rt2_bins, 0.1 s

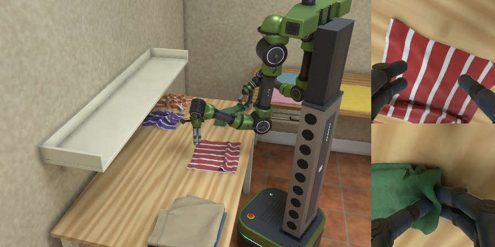R 477 -218 24, 15 24 -96, -50 -82 -28, 2, tips 0 -9 143, 12 10 145, -12 10 145. L 365 427 131, 0 1 -100, 70 -71 -1, 60, tips 0 39 145, 12 -38 147, -12 -38 147. Base. Camera -660 1669 1182, 57 -64 -51, -76 -65 -2

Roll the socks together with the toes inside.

0 128 127 128 125 130 128 202 128 122 128 128 132 128 128 132 128 128 128 128 128 128 128 133 128 128 128 128 128 128 128 128 128 128 128 128
